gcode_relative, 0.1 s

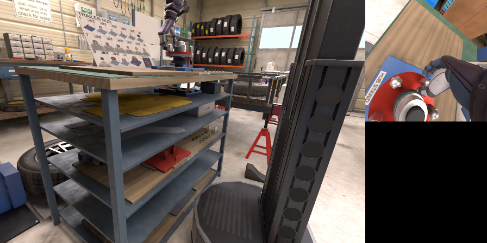R 465 -113 978, -19 -32 -93, 47 80 -37, 32, tips 12 17 104, 20 61 106, 5 61 105, -9 34 55, -18 33 50. Base. Camera 126 707 891, 29 -91 -30, -95 -32 5

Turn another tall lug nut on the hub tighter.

G91 G1 X1.0 Y-0.6 Z0.2 A0.0 B0.0 C-2.3 S31.8
